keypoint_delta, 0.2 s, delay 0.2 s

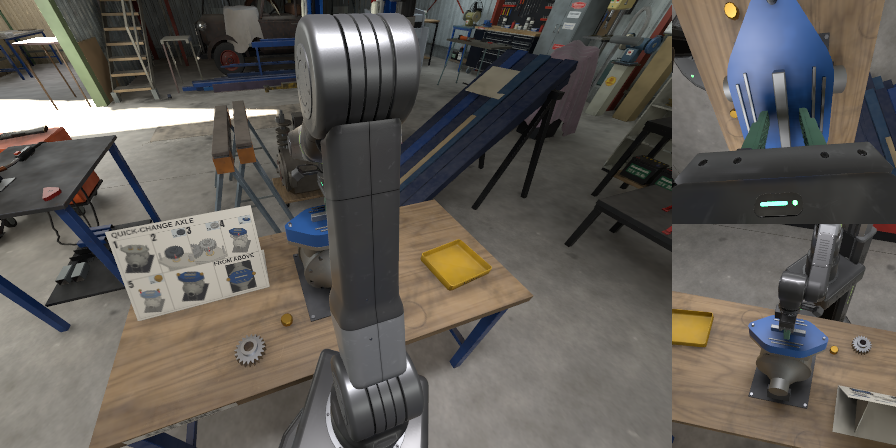R -13 485 590, 0 100 0, -31 1 95, 40. Camera 793, 0 67 75, 100 0 0

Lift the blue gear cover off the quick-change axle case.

R500496500487500538512499463
